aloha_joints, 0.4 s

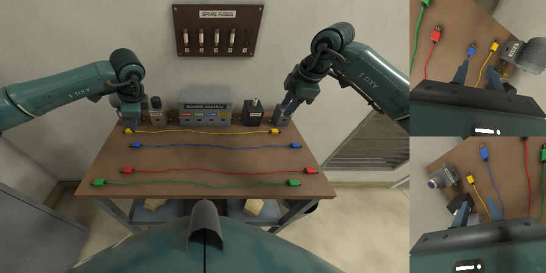R joints 73 46 -55 92 -109 102 -42, 542 -272 171, 21 2 -98, -96 18 -21, 40. L joints 84 41 -81 98 -113 104 -21, 515 240 133, 19 30 -93, 94 22 27, 41. Torso joints 406. Base. Head 0 46. Camera 110 0 475, 70 0 -72, 0 -100 0
[1.464, 0.711, -1.408, 1.718, -1.980, 1.821, -0.366, 0.37, 1.271, 0.803, -0.963, 1.603, -1.901, 1.775, -0.737, 0.37, 0.406, 0.000, 0.000, 0.000, 0.000, 0.798]

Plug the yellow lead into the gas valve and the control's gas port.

[1.520, 0.572, -1.640, 1.534, -2.069, 1.819, -0.507, 0.37, 1.278, 0.676, -1.117, 1.396, -2.035, 1.785, -0.905, 0.37, 0.408, 0.000, 0.000, 0.000, -0.001, 0.797]
